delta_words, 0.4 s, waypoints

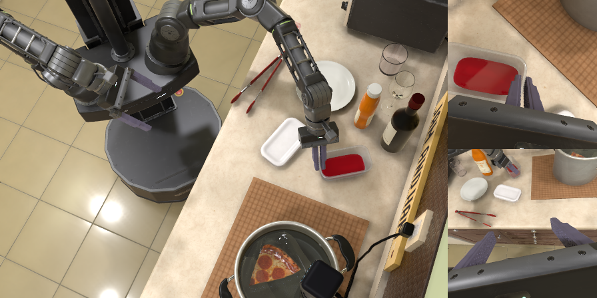R -303 1185 622, 66 74 -12, -18 0 -98, 110. L 177 1434 530, 8 88 -46, -99 1 -16, 8. Camera 1491, -8 92 38, 100 8 0

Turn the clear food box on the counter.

R right 0 L left 5 down 1 away 15 cw 15 tipleft 1 close 3
